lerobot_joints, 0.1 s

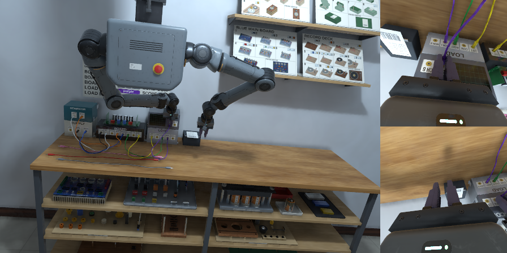R joints -18 80 -34 128 -18 -44 96, 308 -357 961, 42 -1 -91, 3 100 0, 20. L joints 28 -8 -66 73 0 -81 64, 460 -154 956, 42 -1 -91, 4 100 1, 10. Torso joints 605. Base. Camera -1287 -62 1549, 94 -12 -32, -9 -99 11
{"right_j1.pos": -17.7, "right_j2.pos": 80.3, "right_j3.pos": -34.2, "right_j4.pos": 127.6, "right_j5.pos": -17.6, "right_j6.pos": -44.3, "right_j7.pos": 95.6, "right_grip.pos": 21, "left_j1.pos": 28.1, "left_j2.pos": -8.0, "left_j3.pos": -65.8, "left_j4.pos": 72.9, "left_j5.pos": 0.0, "left_j6.pos": -81.0, "left_j7.pos": 63.8, "left_grip.pos": 11, "t1.pos": 605.5, "forward.pos": 0.0, "left.pos": 0.0, "turn_left.pos": 0.0}

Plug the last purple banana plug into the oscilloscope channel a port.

{"right_j1.pos": -17.6, "right_j2.pos": 80.2, "right_j3.pos": -34.2, "right_j4.pos": 127.5, "right_j5.pos": -17.8, "right_j6.pos": -44.2, "right_j7.pos": 95.7, "right_grip.pos": 21, "left_j1.pos": 28.7, "left_j2.pos": -8.5, "left_j3.pos": -65.0, "left_j4.pos": 71.6, "left_j5.pos": -0.2, "left_j6.pos": -80.3, "left_j7.pos": 63.4, "left_grip.pos": 0, "t1.pos": 605.5, "forward.pos": 0.0, "left.pos": 0.0, "turn_left.pos": 0.0}
